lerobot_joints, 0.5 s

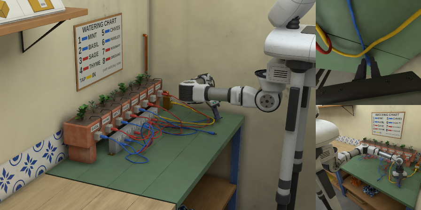R joints -5 87 96 93 -105 -73 60, 584 -403 28, -30 -20 -93, 59 -81 -1, 13. Torso joints 603. Base. Camera -127 1947 928, 39 -86 -33, -91 -41 1
{"j1.pos": -5.3, "j2.pos": 86.6, "j3.pos": 96.4, "j4.pos": 92.7, "j5.pos": -104.7, "j6.pos": -72.9, "j7.pos": 59.5, "grip.pos": 12, "t1.pos": 603.5, "forward.pos": 0.0, "left.pos": 0.0, "turn_left.pos": 0.0}

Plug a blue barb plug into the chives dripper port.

{"j1.pos": -29.6, "j2.pos": 83.1, "j3.pos": 88.8, "j4.pos": 111.3, "j5.pos": -110.8, "j6.pos": -61.0, "j7.pos": 42.2, "grip.pos": 0, "t1.pos": 604.0, "forward.pos": 0.0, "left.pos": 0.0, "turn_left.pos": 0.0}
